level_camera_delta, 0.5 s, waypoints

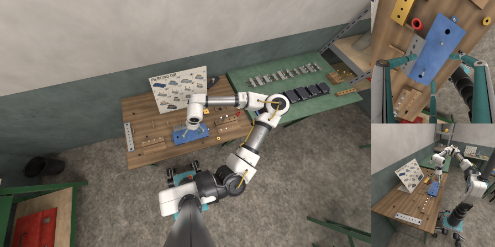R 35 836 275, -3 100 1, 29 1 -96, 100, tips 0 -57 200, 49 28 200, -49 28 200. Base. Camera 938, 0 93 37, 100 0 0

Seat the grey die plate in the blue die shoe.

R480497579505485534509t500496500i503502500m497502500 B500500500
